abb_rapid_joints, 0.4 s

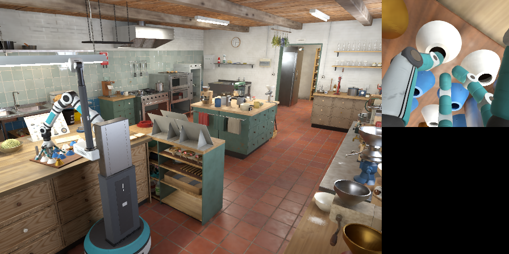R joints -30 38 103 0 39 40, 525 268 71, 0 0 -100, 98 -17 0, 20, tips 0 -18 147, 111 -36 131, 10 15 146, -11 15 147, -111 -36 131. Torso joints 795. Base. Camera -1758 1084 975, 59 -75 -30, -78 -62 0
MoveAbsJ [-29.8,38.4,102.8,0.2,38.8,39.7], vmax, fine, tool0;
g_MoveTo 20.1;
Set_thumb [0.0,-18.2,146.7];
Set_index [111.1,-36.2,130.8];
Set_middle [10.4,14.5,146.3];
Set_ring [-10.8,14.6,147.0];
Set_little [-111.0,-36.2,130.9];
Set_torso [794.8];
Set_base [0.0,0.0,0.0];

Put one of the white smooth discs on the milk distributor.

MoveAbsJ [-29.7,40.3,102.5,0.2,37.2,39.6], vmax, fine, tool0;
g_MoveTo 20.2;
Set_thumb [0.0,-18.2,146.9];
Set_index [113.2,-36.9,128.6];
Set_middle [11.1,14.1,146.6];
Set_ring [-10.6,14.6,146.6];
Set_little [-113.3,-36.9,128.5];
Set_base [-0.2,0.0,0.0];
